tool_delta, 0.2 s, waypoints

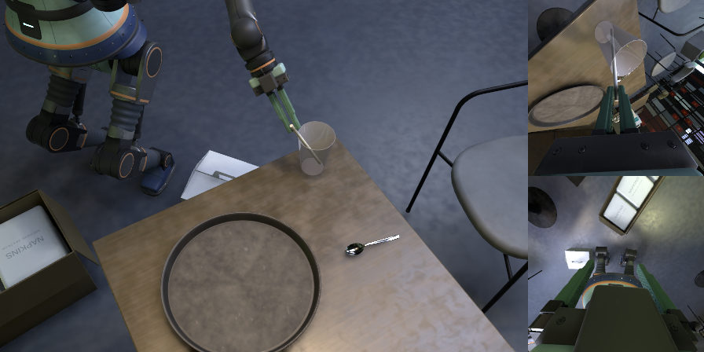R -714 753 977, 0 100 0, -90 0 43, 80. L 69 908 790, 46 71 -54, 88 -44 17, 7. Camera 1082, 0 81 58, 100 0 0

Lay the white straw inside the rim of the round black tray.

L493502494500500500494
